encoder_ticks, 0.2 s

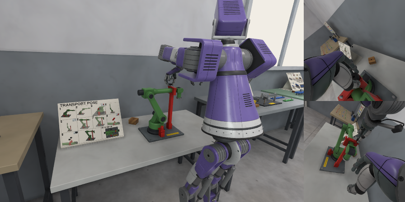R joints 58 54 -32 100 89 -84 -33, 453 -234 391, -2 -3 -100, 42 91 -3, 41, tips 15 19 124, 24 75 125, 6 75 126, -10 40 66. L joints 106 -2 -101 69 73 -110 136, 510 -6 392, 2 1 -100, -35 -94 -2, 20, tips 15 -28 124, 24 -61 126, 5 -64 125, -10 -43 56. Torso joints 527. Base. Camera -552 679 614, 86 -43 -29, -43 -90 4
2707,2663,1682,3182,3056,1091,1673,41,15,19,124,24,75,125,6,75,126,-10,40,66,3251,2030,897,2829,2876,802,3598,20,15,-28,124,24,-61,126,5,-64,125,-10,-43,56,527,0,0,2048

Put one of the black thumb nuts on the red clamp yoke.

2708,2663,1682,3183,3056,1091,1674,41,15,19,124,24,75,125,6,75,126,-10,41,65,3282,2051,860,2880,2904,854,3568,5,16,-40,121,23,-56,124,5,-57,122,-10,-43,56,526,0,0,2048
